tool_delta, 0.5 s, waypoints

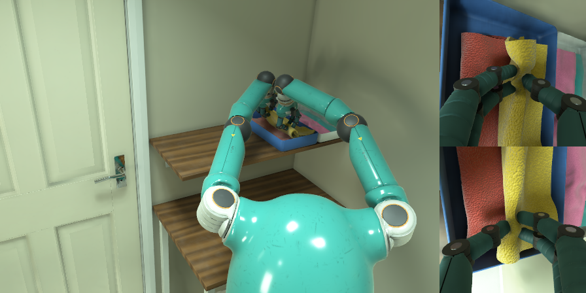R 299 662 1487, 22 88 43, 79 -42 45, 7, tips 0 -11 144, 12 13 145, -12 13 146. L 228 661 1623, 15 79 60, 77 -47 42, 4, tips 0 19 145, 12 -3 146, -12 -2 146. Base. Camera 1069, 2 46 89, 100 -4 0

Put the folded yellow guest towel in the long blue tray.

R500497500504502501493t500505498i500497499m500496498 L500497500503502501496t500493498i500505498m500506497 B500500500
